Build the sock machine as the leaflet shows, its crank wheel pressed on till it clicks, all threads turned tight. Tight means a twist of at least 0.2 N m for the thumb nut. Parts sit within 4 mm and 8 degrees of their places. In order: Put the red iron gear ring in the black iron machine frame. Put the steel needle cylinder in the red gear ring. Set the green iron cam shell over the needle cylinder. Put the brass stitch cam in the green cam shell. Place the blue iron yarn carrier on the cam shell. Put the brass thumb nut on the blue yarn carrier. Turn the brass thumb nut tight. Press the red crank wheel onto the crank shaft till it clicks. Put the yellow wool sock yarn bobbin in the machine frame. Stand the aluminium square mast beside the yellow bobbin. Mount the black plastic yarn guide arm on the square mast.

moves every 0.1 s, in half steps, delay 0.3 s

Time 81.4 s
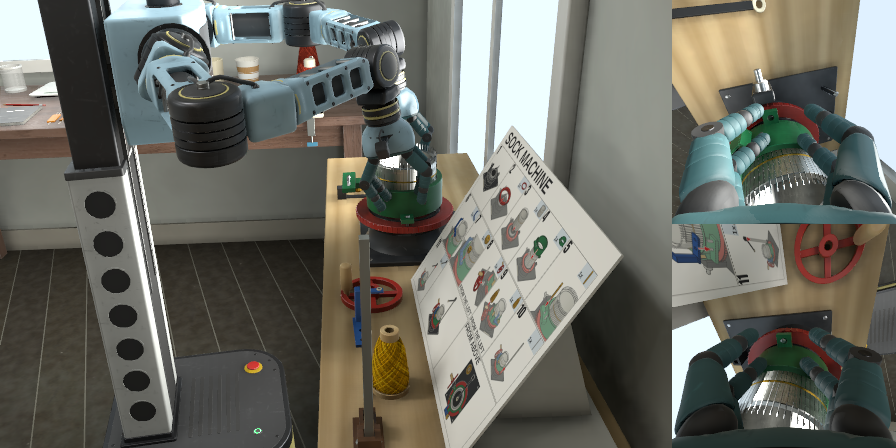C525 R523605508521598500403521514051t519466631i519534631m481529631r481469631e458556454 L531603552521598495597478485041t519529631i519471631m481477630r481523630e481549621

Rm500501500 Lm500492502r500504501
L497498503
hold
Lm500498500
R499498503 L497498505
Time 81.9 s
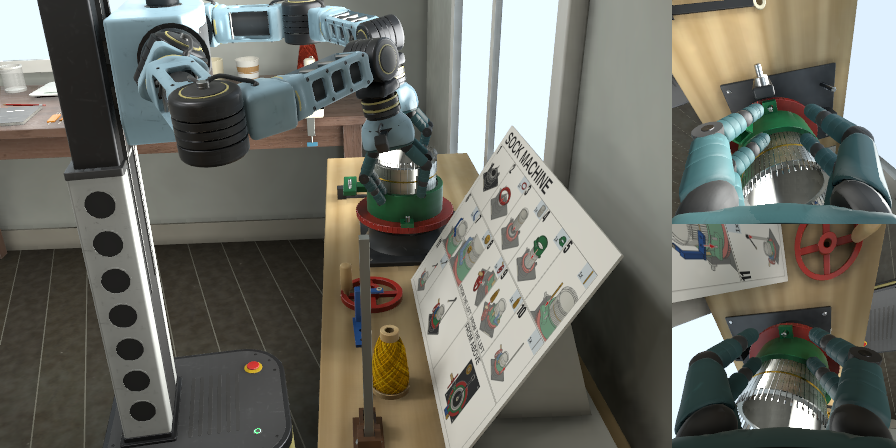C525 R523603509521598501403521514051t519466631i519534631m481534631r481466631e458556454 L530602551521598495597479486041t519529631i519471631m481474631r481528631e481549620

L496498506
L496498506
hold
R497498503
hold
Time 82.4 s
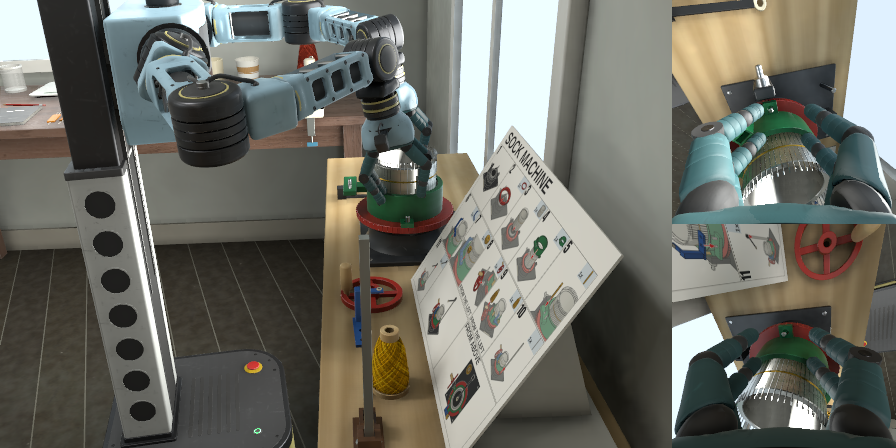C525 R523603509521598501403521514051t519466631i519534631m481534631r481466631e458556454 L530602552521598495597478486041t519529631i519471631m481471631r481528631e481549621

hold
L499502503
R497504503499502498500 L499506503499502498500
R495508504499504496500 L501510502499504496500
R492512503499506496500 L501512502499506496500
R492510503499506496500 L501510502499506496500
R494510502 L499510503
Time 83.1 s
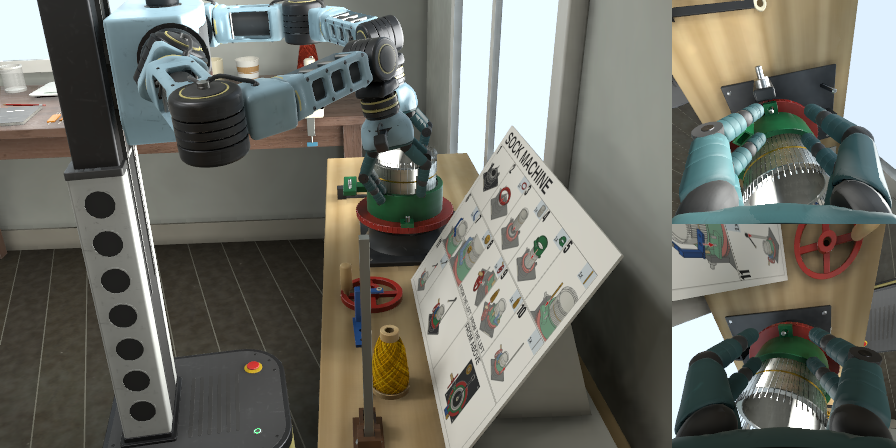C525 R523604509522598501404522515051t519466631i519534631m481534631r481466631e458556454 L530603552522597494596478485041t519529631i519471631m481471631r481528631e481549622

R497510503 L499508504
R499508503 L499508504
R499508503 L499508503
R498508501 L498508501
R498510501m500498501 L498510501
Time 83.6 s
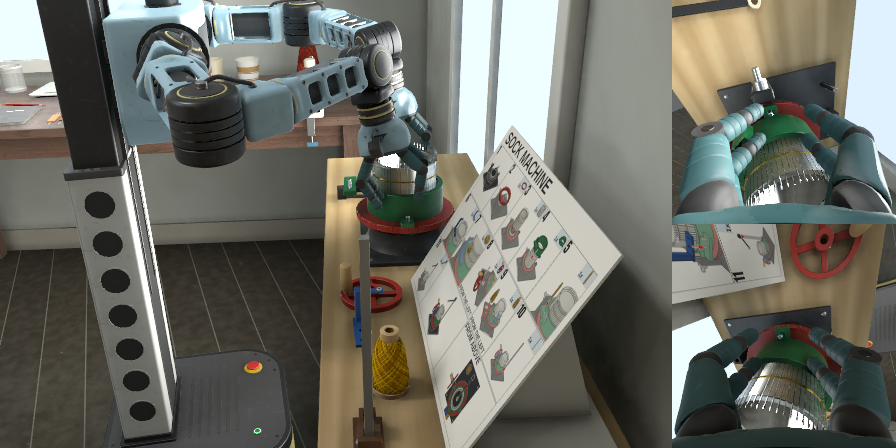C525 R522606509523597500404523517051t519466631i519534631m481535631r481466631e457556454 L531605552523597493596476483041t519529631i519471631m481471631r481528631e481550623

R499510503 L498510501
R499512503 L498512501
R499512503m500498500 L498512501
R499514503r500501500 L498512501
R499516503 L499514503m500501500
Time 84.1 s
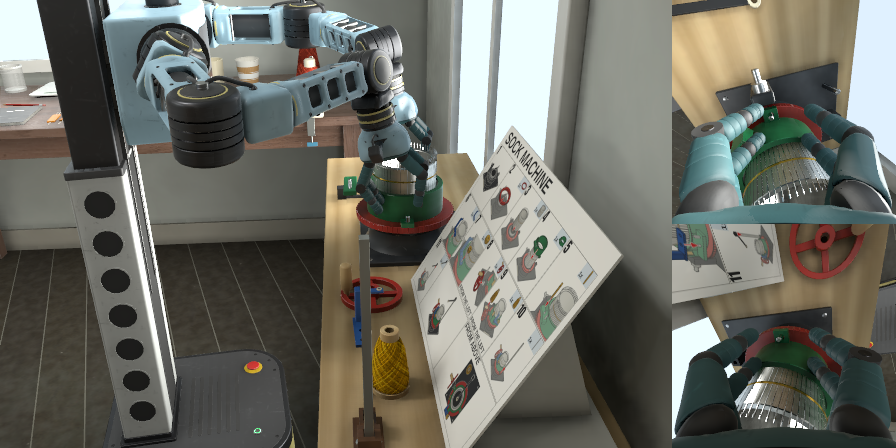C525 R522608509523597500404523517051t519466631i519534631m481535632r481465631e457556454 L531607552523597493596476483041t519529631i519471631m481470631r481528631e481552622

R499514503m500498500r500504500 L498516501
R499494503r500505500 L498498501r500500501
hold
Rm500497499r500506500
Rm500497499 Lr500498500
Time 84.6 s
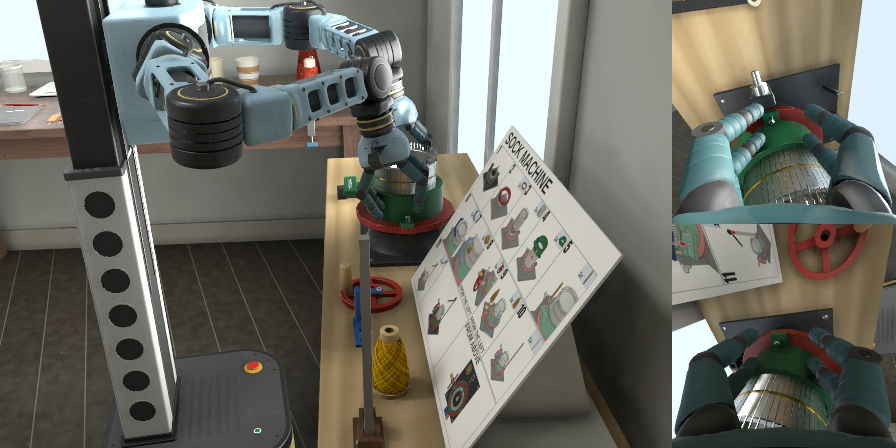C525 R523611509523597499404523518051t519466631i519534631m481535632r481463631e457557454 L531610552523597493596476483041t519529631i519471631m481471631r481531631e481553623

Rr500505500 Lm500502499r500497500
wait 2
R499490504m500497499 L496490499
R499484504 L496484499m500503500r500497499
R497478505m500496500 L496478499
R497474505m500496500r500504499 L496478499
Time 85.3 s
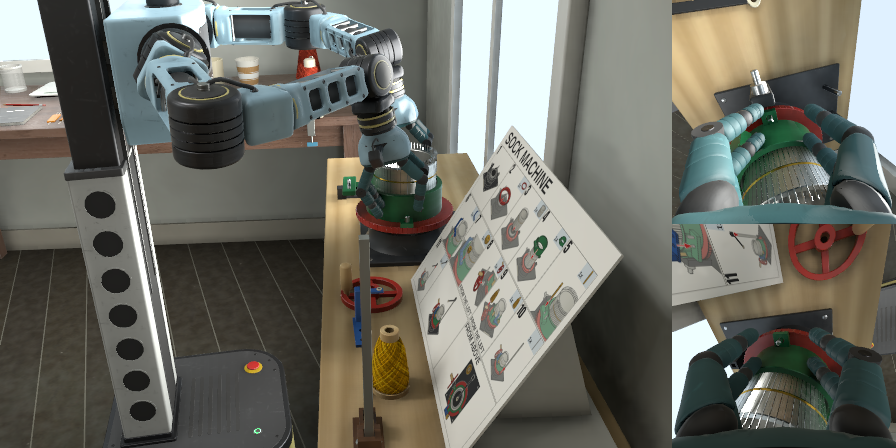C525 R522609509523597499404523518051t519466631i519534631m481535631r481466631e457556454 L531608552523597493596476483041t519529631i519471631m481470631r481530632e481552623

R497476505 L498476501r500501500
R499478503r500500499 L498478501m500504499r500501500
R501484502r500497500
Rm500498500 Lm500501500
Lm500499500
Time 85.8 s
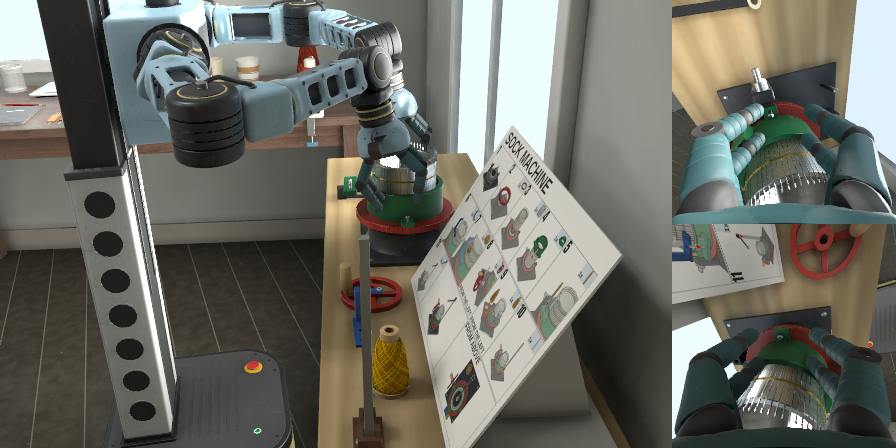C525 R522606509523597499404523517051t519466631i519534631m481533631r481469631e457556454 L531604552523597493596476482041t519529631i519471631m481471631r481528631e481550622

Lm500498501
hold
Rm500501500
R498500501 L498498501
R497504499501502497500 L501502497501502497500
R497508497503504497500 L503504497503504497500
R495510497m500501500 L501506497503504497500
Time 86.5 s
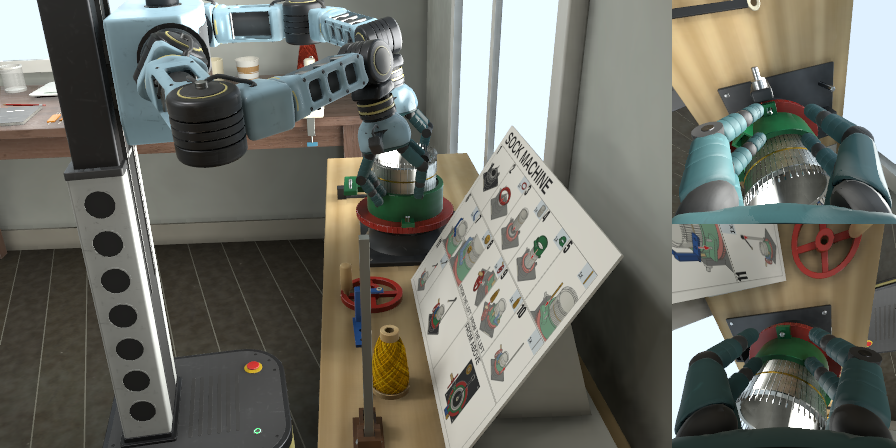C525 R523604509523597500404523517051t519466631i519534631m481532631r481467631e457556454 L531603552523597493596476483041t519529631i519471631m481471631r481529631e481549622

R497512499501504497500 L501506497
R497510499 L499508498501502497500m500501499
R500510500m500501500 L499510498
R498508501 L498512501
R498508501 L498512501m500501500
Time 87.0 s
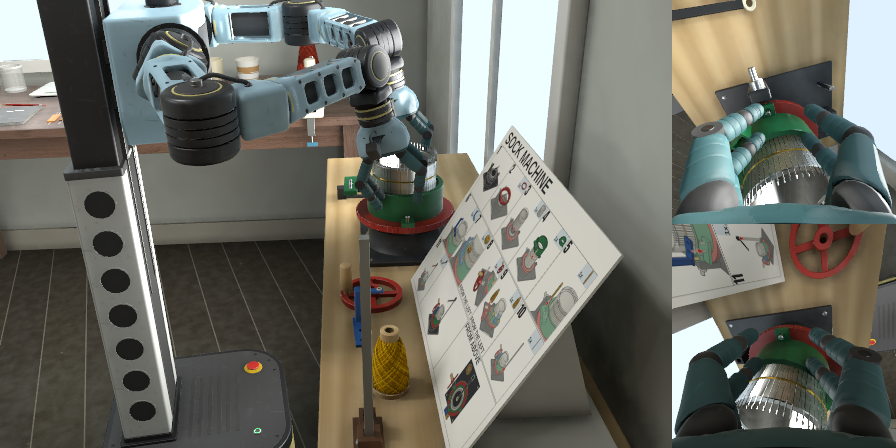C525 R522606509525597500405524520051t519466631i519534631m481534631r481467631e456555454 L531604551524597494595475480041t519529631i519471631m481470631r481529631e481550621

R500498500m500501501 L500498500500500500500
hold
Lm500501501
Rm500499500
Rm500498500 Lm500503501
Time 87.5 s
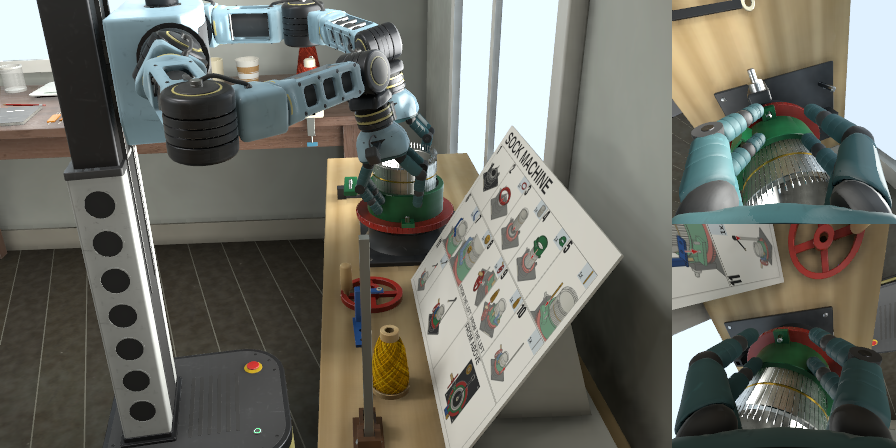C525 R523607508525597500405524520051t519466631i519534631m481536631r481467631e456555454 L532605551524597495595475479041t519529631i519471631m481470631r481529631e481550621

hold
Rm500497499 Lm500504500
R496490501 L497490499
R497482503 L497484499
L497484499m500504499
R499488503m500498500 L496490501
hold
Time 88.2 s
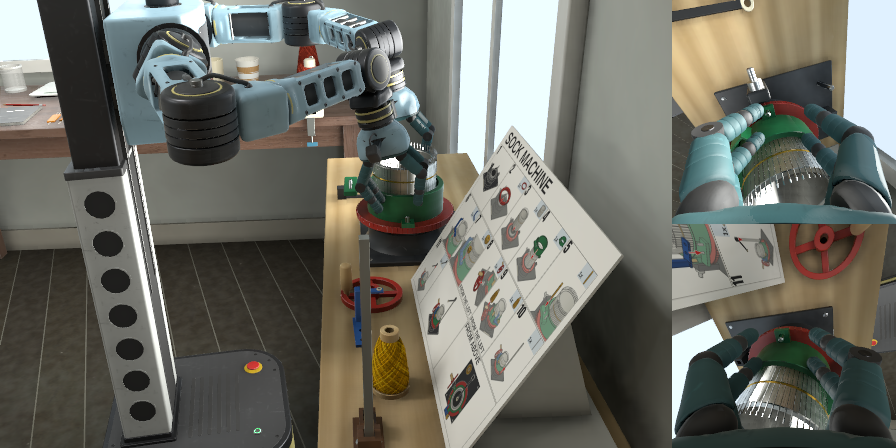C525 R522606508525597500405524520051t519466631i519534631m481534631r481467631e455555453 L532603551524597495595475479041t519529631i519471631m481471632r481529631e481549620

Lm500499500
Lm500498500
hold
R499498503497500499500 L499500503497498499500
R501496504496498499500 L498502507494498500500
R503494508491498499500 L499506509491496499500
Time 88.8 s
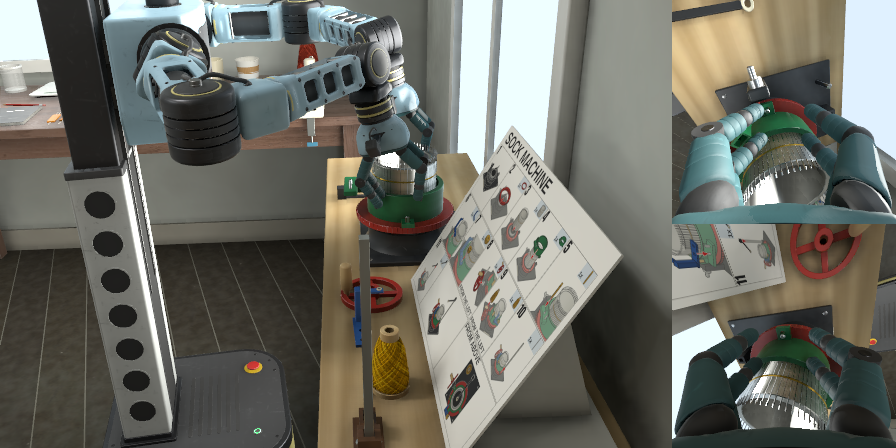C525 R522605508525597500405525520051t519466631i519534631m481534631r481467631e456555454 L531602551524597495595475479041t519529631i519471631m481472631r481529631e481549621

R503492509489496499500 L499506511489496499500
R503494509489498499500 L499508511489498499500
R503498508 L499508509492498501500
R502502506496500499500 L497508505
R501506504 L499508503
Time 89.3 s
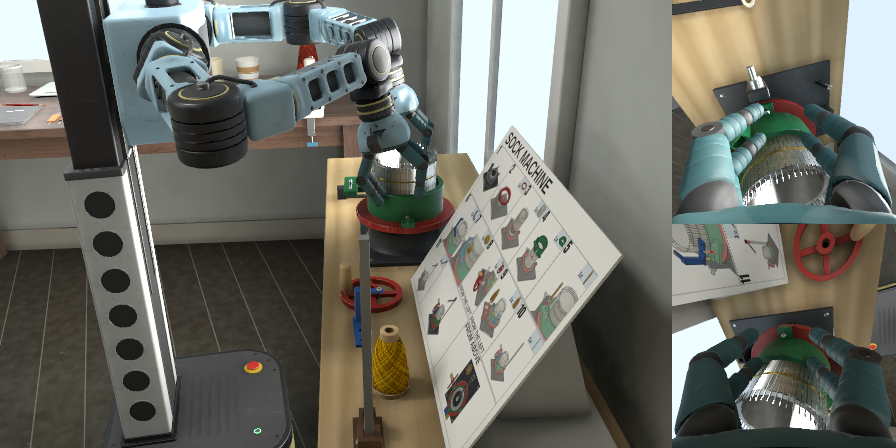C525 R523604509525597495405526517051t519466631i519534631m481534631r481467631e459557455 L532603552525596490595473483041t519529631i519471631m481471631r481529631e481550625

R501508504 L499508503
R501510504 L499510503
R501512504 L499510503
R501498502 L501496502
L500492500
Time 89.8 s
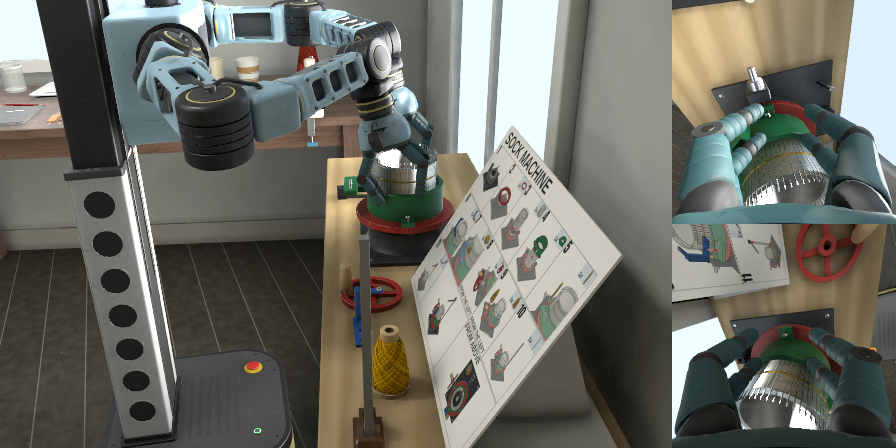C525 R523604510525597494405526516051t519466631i519534631m481533630r481467631e460557455 L531605552525596488595473484041t519529631i519471631m481471631r481529631e481551626

Rm500499501
hold
L496498501
hold
R499496504 L499496503
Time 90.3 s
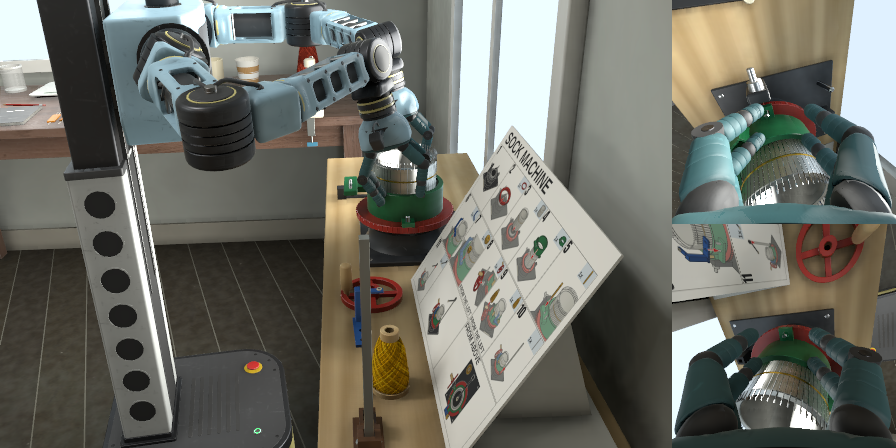C525 R523604509525597494405526516051t519466631i519534631m481535631r481467631e460557455 L532605552525596488595474484041t519529631i519471631m481470631r481529631e481551626

R500490506 L499490503
R500486506m500497500 L499486503m500501500
hold
R499494503500500500500m500497500
hold
Rm500496500
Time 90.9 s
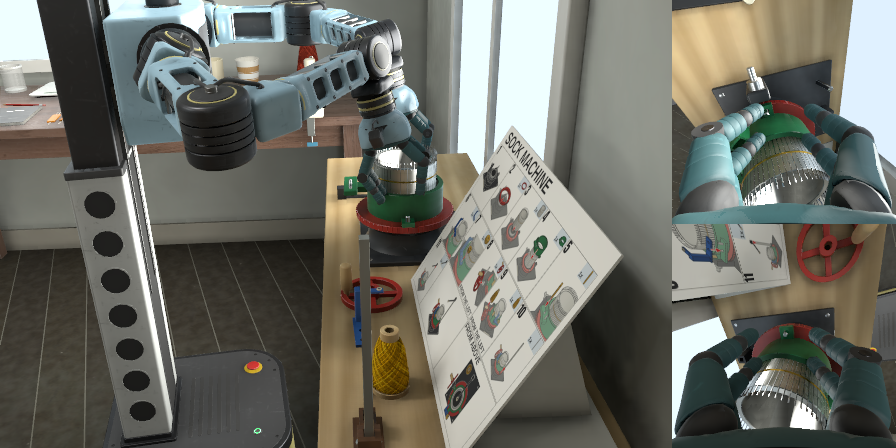C525 R523603510525597494405526516051t519466631i519534631m481535631r481467631e460557456 L532604552525596488595474484041t519529631i519471631m481471631r481529631e481550626

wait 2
R498502501502500499500 L496500499502500499500
R497508499504500499500m500496499 L495502497504500499500
R499510496506500498500 L495502497506498498500
R499512496506500500500m500496499 L497504497
R499512496506500500500 L497504497504498499500
R499514496m500498500 L497506497
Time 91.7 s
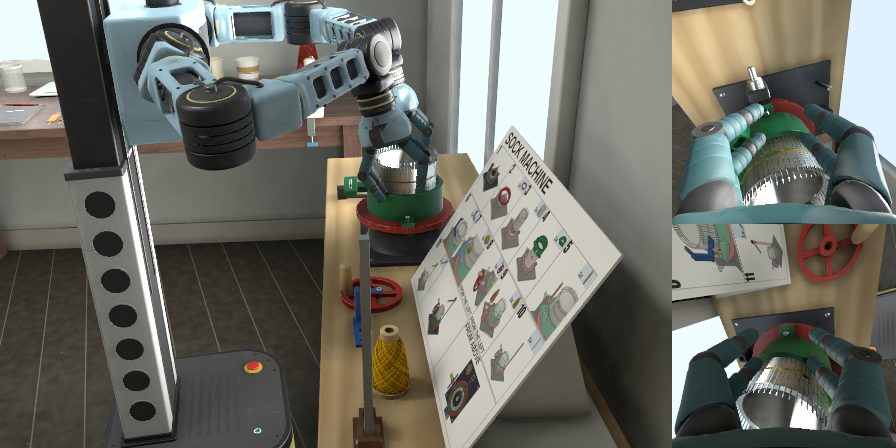C525 R523603510525597495405526516051t519466631i519534631m481534631r481467631e459557455 L531604552525596489595473484041t519529631i519471631m481471631r481529631e481550625

R499514498m500499500 L497508499
R500514500 L499510498500500500500
R501512502m500500501 L499512498
R501496502m500501501 L500498500m500499501
hold
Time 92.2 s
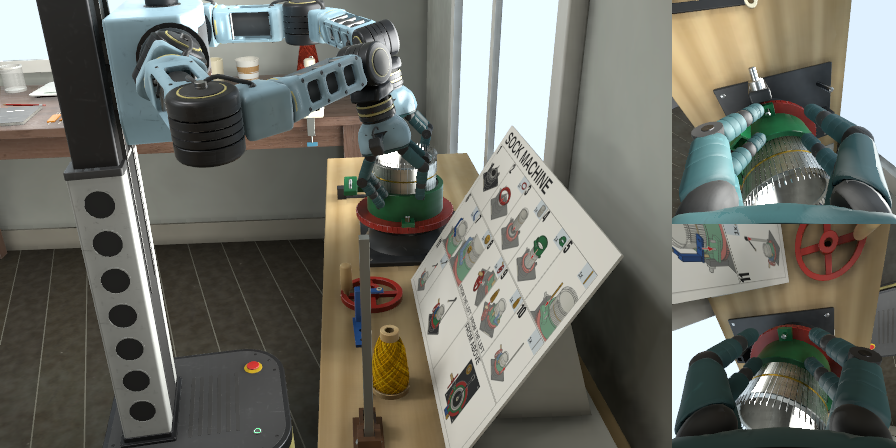C525 R523605509525597498405525516051t519466631i519534631m481532631r481467631e457556454 L531604552526596492595473484041t519529631i519471631m481472631r481529631e481550624

hold
hold
hold
Rm500498499
R499494503 L497496499
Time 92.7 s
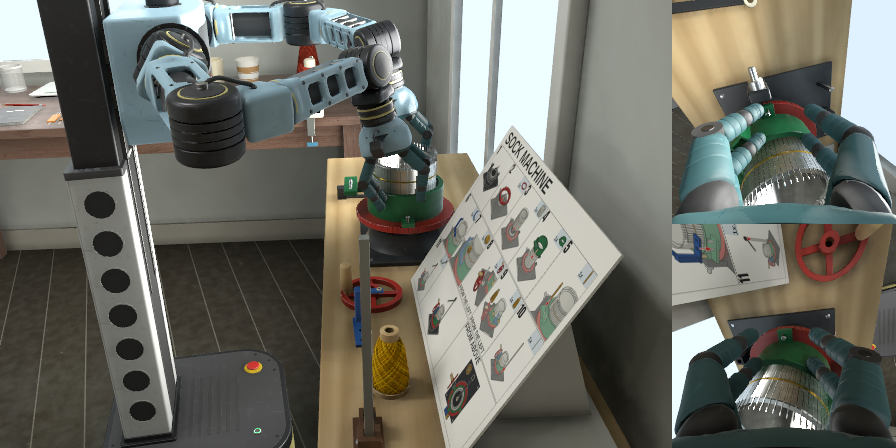C525 R523606509525597498405525516051t519466631i519534631m481535632r481467631e457556454 L531604552525596492595474483041t519529631i519471631m481471631r481529631e481550624

R499488503 L497490499
R499484503 L497486499500500500500
hold
hold
hold
R496498501m500500501
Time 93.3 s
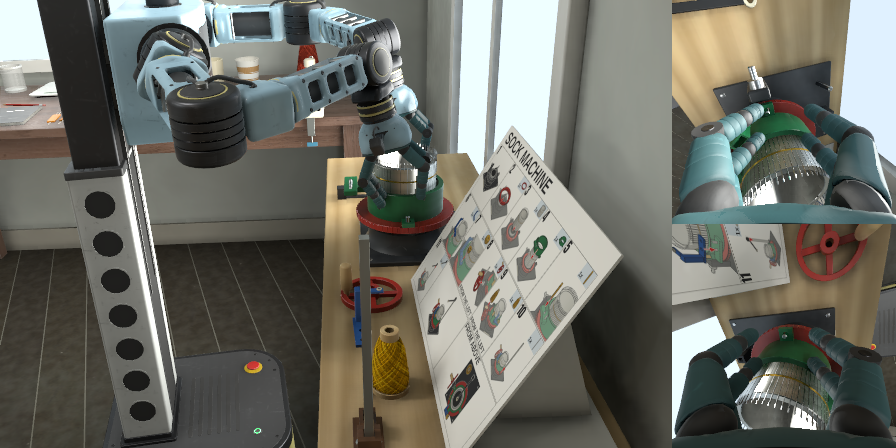C525 R523604509526597498405526516051t519466631i519534631m481535631r481467631e457556454 L531603551525596492595474483041t519529631i519471631m481470632r481529631e481549623

Rm500501500
hold
R494500500500504500500 L498500501500504500500
R492502501500506500500 L499502498501506502500
R487504500501510502500 L499502496503510501500
R485506501501510502500 L499504496503510501500
